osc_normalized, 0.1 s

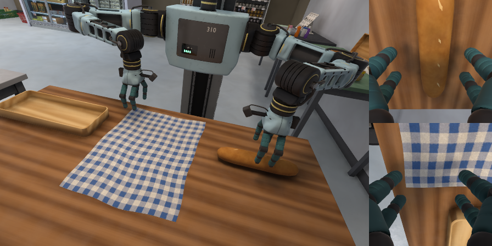R 321 -192 70, 0 0 -100, 100 1 0, 69, tips 19 -43 131, 19 43 131, -19 43 131, -19 -43 131. L 439 287 86, 0 0 -100, -100 -2 0, 83, tips 19 50 131, 19 -50 131, -19 -50 131, -19 50 131. Base. Camera 891 140 452, -78 -17 -60, -28 96 9

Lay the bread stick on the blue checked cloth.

[0.000, 0.000, 0.000, 0.000, 0.000, 0.000, -0.18, 0.000, 0.038, 0.003, 0.000, -0.039, 0.004, 0.000, -0.039, 0.004, 0.000, 0.040, 0.002, -0.007, -0.011, -0.033, 0.000, 0.000, 0.000, -0.49, 0.000, 0.000, 0.000, 0.000, 0.009, 0.000, 0.000, 0.009, 0.000, 0.000, -0.009, 0.000, 0.000, 0.000, 0.000]
